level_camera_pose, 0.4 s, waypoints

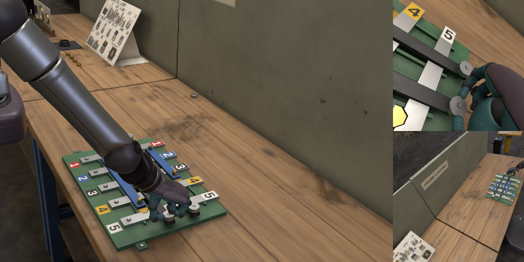R -32 668 848, 0 100 0, 92 0 40, 13, tips 13 27 107, 18 65 108, 7 45 63, -10 43 56, -22 41 51. Base. Camera 702, 2 45 89, 100 -5 0
R492667462500600500592500540013t500500500i500500500m500500500r500500500l500500500 B500500500

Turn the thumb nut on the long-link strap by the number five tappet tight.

R492667463500600501578499563000t509518491i503482490l501499501
